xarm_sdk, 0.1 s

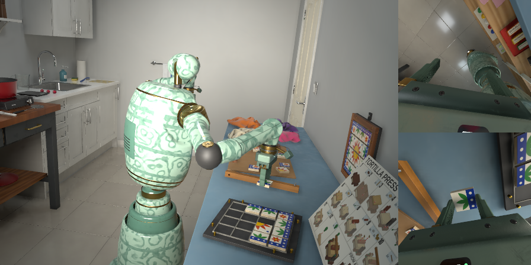R 286 -503 71, 1 0 -100, -82 -57 -1, 49. L 320 340 166, 0 0 -100, 0 -100 0, 110. Base. Camera -489 -1419 569, 44 86 -26, 90 -44 7
right.set_servo_cartesian([286.1, -502.8, 71.1, -179.5, 0.0, -55.6])
right.set_gripper_position(378)
left.set_servo_cartesian([319.9, 339.6, 165.8, 180.0, -0.1, 0.1])
left.set_gripper_position(850)
base.move(0.0, 0.0, 0.0)

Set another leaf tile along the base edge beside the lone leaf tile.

right.set_servo_cartesian([257.1, -546.9, 71.3, -180.1, -0.3, -54.8])
right.set_gripper_position(302)
left.set_servo_cartesian([319.7, 339.5, 165.9, 180.0, -0.1, 0.1])
base.move(0.0, 0.1, 0.0)
